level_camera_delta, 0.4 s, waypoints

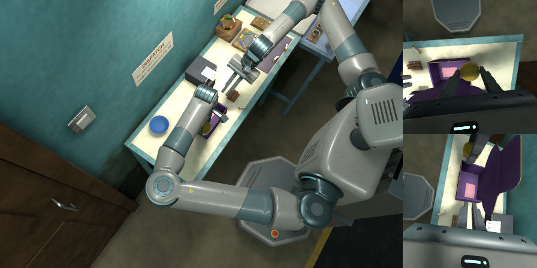R 130 1097 610, -42 87 -25, -79 -23 57, 12. L 30 1099 443, 0 100 -1, -50 -1 -87, 61. Base. Camera 2083, 2 94 35, 100 -2 0

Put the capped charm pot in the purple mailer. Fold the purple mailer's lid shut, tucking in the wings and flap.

R526487547473493507500 L517503564501509500486 B500499501
